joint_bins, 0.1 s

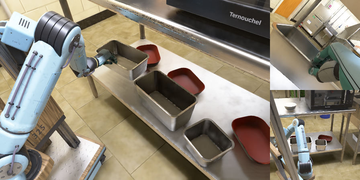R joints -62 42 41 122 26 -58 -43, 300 606 192, 17 54 -83, 7 83 55, 0, tips 17 42 124, 22 55 126, 5 53 125, -12 51 122, -27 49 109. Torso joints 145. Camera 871 -132 866, -36 61 -71, 90 42 -10

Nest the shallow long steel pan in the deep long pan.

132 125 129 131 123 131 130 1 128 128 128 128 128 128 128 128 128 128 128 128 128 128 128 128
